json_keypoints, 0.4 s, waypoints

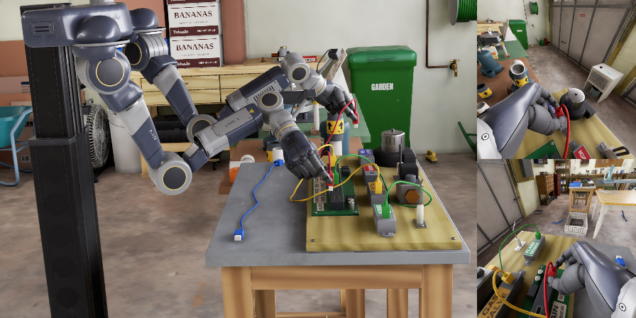R 582 -146 98, 62 -3 -79, -4 -100 1, 7, tips 15 30 124, 16 60 125, 7 45 63, -10 43 56, -22 42 51. L 669 225 173, 61 -13 -78, -21 -98 0, 7, tips 15 -32 124, 15 -63 125, 6 -45 62, -10 -43 56, -22 -42 51. Base. Camera 548 -1758 556, -11 96 -24, 99 10 -5
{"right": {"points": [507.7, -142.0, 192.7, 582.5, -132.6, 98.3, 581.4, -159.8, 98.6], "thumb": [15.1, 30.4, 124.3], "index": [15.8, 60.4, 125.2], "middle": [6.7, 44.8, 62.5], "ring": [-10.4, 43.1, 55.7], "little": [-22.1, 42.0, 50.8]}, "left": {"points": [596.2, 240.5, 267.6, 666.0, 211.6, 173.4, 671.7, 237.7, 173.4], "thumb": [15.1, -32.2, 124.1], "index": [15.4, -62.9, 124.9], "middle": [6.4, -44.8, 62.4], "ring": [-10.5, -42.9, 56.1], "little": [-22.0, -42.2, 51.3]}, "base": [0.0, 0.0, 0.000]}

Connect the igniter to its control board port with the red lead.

{"right": {"points": [522.4, -136.9, 178.8, 597.4, -130.6, 84.9, 596.9, -150.6, 85.2], "thumb": [16.2, 41.2, 121.4], "index": [17.4, 49.6, 121.6], "middle": [6.7, 44.8, 62.4], "ring": [-10.6, 43.4, 55.6], "little": [-21.6, 42.0, 50.7]}, "left": {"points": [596.2, 240.6, 267.6, 666.7, 214.9, 173.4, 670.9, 234.4, 173.4], "thumb": [16.4, -40.0, 122.1], "index": [16.3, -56.2, 123.0], "middle": [6.4, -44.9, 62.4], "ring": [-10.7, -43.2, 55.9], "little": [-21.6, -42.1, 51.3]}}
